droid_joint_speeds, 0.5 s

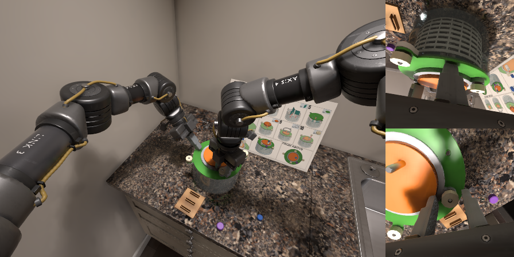R joints 107 0 -126 96 -53 13 49, 501 -45 140, 0 0 -100, -70 -72 0, 36. L joints 84 11 -102 49 -62 42 22, 606 53 124, -25 -60 -76, 92 -39 0, 0. Torso joints 885. Base. Camera 131 11 676, 72 9 -69, 13 -99 0

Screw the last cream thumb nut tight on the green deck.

[0.05, -0.03, -0.06, 0.02, 0.07, 0.03, -2.14, 0.67, 0.01, 0.00, 0.00, 0.01, 0.00, 0.00, 0.00, 1.00, -0.003, 0.000, 0.000, 0.000]
